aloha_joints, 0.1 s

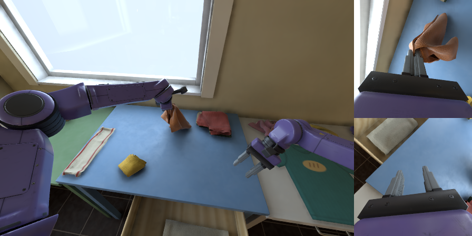R joints 124 64 50 111 111 84 -141, 423 -201 970, -23 50 -83, 57 77 30, 46. L joints 119 29 61 86 63 67 -30, 683 141 1047, 63 3 -77, -74 -27 -62, 4. Torso joints 728. Base. Head 9 41. Camera 133 12 1452, 74 11 -66, 15 -99 0
[2.078, 0.502, 1.060, 1.500, 1.095, 1.167, -0.527, 0.04, 2.172, 1.112, 0.875, 1.934, 1.934, 1.463, -2.465, 0.49, 0.728, 0.000, 0.000, 0.000, 0.151, 0.721]

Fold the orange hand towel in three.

[2.145, 0.496, 1.082, 1.496, 1.189, 1.266, -0.647, 0.01, 2.146, 1.141, 0.895, 1.895, 2.024, 1.474, -2.460, 0.49, 0.728, 0.000, 0.000, 0.000, 0.150, 0.721]
